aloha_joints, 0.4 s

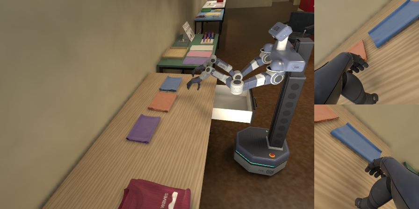R joints -11 56 4 67 -8 -77 5, 700 -122 906, 16 0 -99, 99 1 16, 69, tips 15 5 124, 21 89 125, 4 88 125, -13 89 122, -28 91 109. L joints 25 84 -82 67 48 -61 49, 700 130 905, 16 0 -99, -99 -1 -16, 69, tips 15 -5 124, 21 -89 126, 4 -89 125, -12 -89 122, -27 -89 109. Torso joints 480. Base. Camera 449 1775 1801, 30 -79 -54, -95 -30 -9
[0.443, 1.462, -1.432, 1.177, 0.843, -1.071, 0.852, 0.72, 0.015, -0.005, 0.124, 0.021, -0.089, 0.126, 0.004, -0.089, 0.125, -0.012, -0.089, 0.122, -0.027, -0.089, 0.109, -0.184, 0.974, 0.063, 1.170, -0.140, -1.340, 0.089, 0.72, 0.015, 0.005, 0.124, 0.021, 0.089, 0.125, 0.004, 0.088, 0.125, -0.013, 0.089, 0.122, -0.028, 0.091, 0.109, 0.480, 0.000, 0.000, 0.000]

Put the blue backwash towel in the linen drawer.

[0.447, 1.464, -1.432, 1.186, 0.841, -1.075, 0.856, 0.72, 0.015, -0.005, 0.124, 0.021, -0.089, 0.126, 0.004, -0.089, 0.125, -0.012, -0.090, 0.122, -0.027, -0.091, 0.109, -0.185, 0.971, 0.063, 1.179, -0.140, -1.345, 0.089, 0.72, 0.015, 0.005, 0.124, 0.021, 0.089, 0.125, 0.004, 0.089, 0.125, -0.013, 0.089, 0.122, -0.027, 0.091, 0.108, 0.480, 0.089, -0.047, 0.001]
